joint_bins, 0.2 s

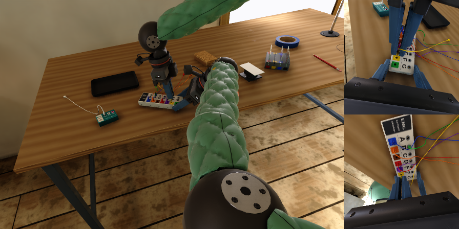R joints -54 136 36 87 122 -76 17, 826 -445 60, -17 -2 -99, 12 -99 0, 5. L joints 92 -21 -101 64 48 -83 98, 805 -464 15, 74 7 -67, 9 -100 0, 60. Torso joints 446. Camera 582 124 500, 30 -69 -65, -94 -33 -8

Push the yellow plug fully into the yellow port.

127 128 128 128 128 129 128 1 128 128 128 128 128 128 128 106 128
